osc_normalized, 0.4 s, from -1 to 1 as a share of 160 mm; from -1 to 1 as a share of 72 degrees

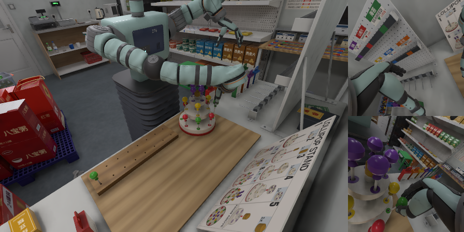R 483 46 153, -20 -13 -97, -52 85 -1, 19, tips 13 22 105, 17 55 105, 4 54 106. L 420 204 357, 0 0 -100, -87 -50 0, 81, tips 13 10 103, 18 -89 104, 3 -90 105. Base. Camera 838 -524 577, -60 52 -61, 69 72 -7

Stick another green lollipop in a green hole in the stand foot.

[-0.057, 0.026, -0.069, 0.002, 0.004, 0.018, 0.89, -0.001, -0.021, 0.006, 0.003, 0.013, 0.003, 0.000, 0.000, 0.000, -0.001, -0.004, 0.001, 0.000, 0.000, 0.000, -1.00, 0.000, 0.000, 0.000, 0.000, 0.000, 0.000, 0.000, 0.000, 0.000, 0.000, 0.000, 0.000]
